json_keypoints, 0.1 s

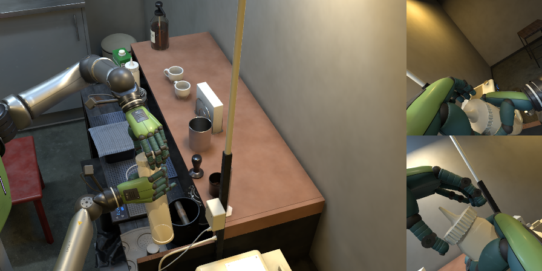R 567 120 1230, 40 90 -15, 87 -32 38, 16, tips 14 25 121, 20 63 122, 2 50 123, -12 54 118, -28 93 108. L 539 96 1290, 21 -25 -95, -59 74 -32, 76, tips 15 -1 125, 21 -93 126, 4 -92 126, -13 -93 121, -27 -92 108. Camera 756 -840 2243, -5 74 -67, 99 10 3
{"right": {"points": [518.5, 11.8, 1248.5, 550.8, 126.1, 1223.1, 582.4, 114.4, 1236.9], "thumb": [13.9, 25.3, 120.8], "index": [20.4, 62.9, 122.3], "middle": [2.2, 50.5, 123.0], "ring": [-11.7, 54.1, 118.2], "little": [-28.0, 92.8, 107.9]}, "left": {"points": [514.0, 125.7, 1403.7, 510.3, 131.2, 1274.6, 567.2, 59.9, 1305.9], "thumb": [14.8, -1.0, 124.6], "index": [21.1, -92.6, 125.5], "middle": [4.0, -92.3, 125.6], "ring": [-12.5, -92.6, 121.3], "little": [-27.4, -92.4, 108.0]}}

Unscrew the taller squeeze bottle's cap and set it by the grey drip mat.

{"right": {"points": [518.6, 11.8, 1249.0, 557.3, 123.6, 1226.1, 575.9, 116.8, 1234.2], "thumb": [19.9, 69.3, 101.9], "index": [19.8, 49.3, 118.3], "middle": [5.2, 38.5, 117.0], "ring": [-11.3, 51.6, 117.3], "little": [-29.0, 93.8, 107.9]}, "left": {"points": [513.7, 127.6, 1403.4, 527.7, 141.0, 1275.5, 550.0, 51.9, 1305.1], "thumb": [14.9, -1.1, 124.6], "index": [21.1, -92.4, 125.5], "middle": [4.1, -92.1, 125.6], "ring": [-12.5, -92.8, 121.3], "little": [-27.7, -94.8, 107.4]}}
